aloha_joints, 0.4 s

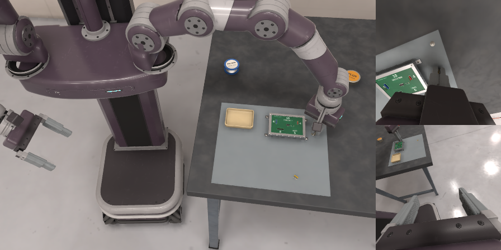R joints 9 4 41 125 85 49 15, 329 -60 184, 17 73 -66, 97 -23 0, 94. L joints 76 63 11 68 1 37 64, 186 676 14, 1 1 -100, 64 77 2, 5. Torso joints 722. Camera 809 336 999, -55 -6 -83, 0 100 -6
[1.320, 1.091, 0.186, 1.194, 0.009, 0.652, 1.123, 0.05, 0.152, 0.066, 0.707, 2.173, 1.480, 0.848, 0.258, 1.00, 0.722]

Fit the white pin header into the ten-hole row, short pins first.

[1.271, 0.975, 0.255, 1.317, -0.220, 0.469, 1.101, 0.08, 0.155, 0.067, 0.707, 2.173, 1.477, 0.849, 0.257, 1.00, 0.722]
